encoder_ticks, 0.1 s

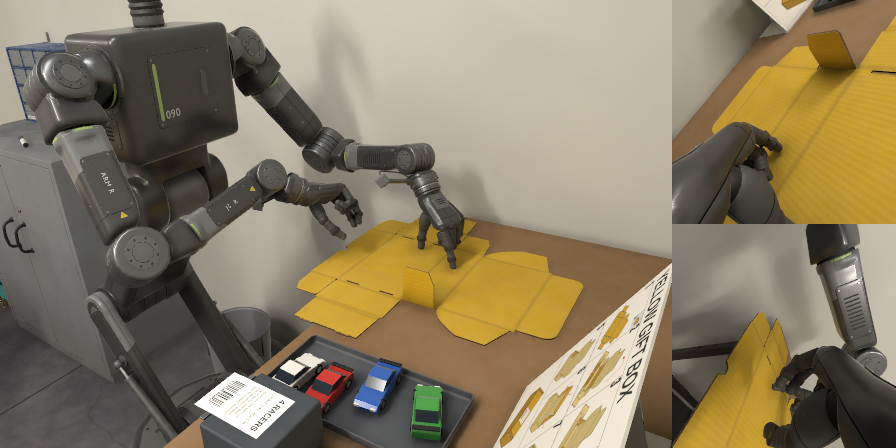R joints 32 9 -77 108 3 -52 -11, 336 171 878, 62 15 -77, -2 98 18, 40, tips 15 19 124, 24 74 125, 6 75 125, -10 40 67, -21 39 60. L joints 20 29 -16 88 42 -63 -14, 513 261 814, 2 -1 -100, -90 43 -2, 68, tips 15 12 122, 15 -99 125, 6 -43 75, -10 -40 66, -21 -39 60. Torso joints 356. Base. Camera 970 -730 1390, -54 73 -41, 82 57 -5
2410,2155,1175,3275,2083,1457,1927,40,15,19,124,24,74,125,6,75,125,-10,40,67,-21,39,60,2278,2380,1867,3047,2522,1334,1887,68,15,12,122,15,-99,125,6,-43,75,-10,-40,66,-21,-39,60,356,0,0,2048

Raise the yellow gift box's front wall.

2344,2092,1114,3219,1932,1457,1937,41,15,19,124,24,74,125,6,75,125,-10,40,66,-21,39,59,2268,2377,1867,3040,2519,1348,1883,53,15,7,123,15,-92,127,6,-44,75,-10,-40,66,-21,-39,61,356,0,0,2048
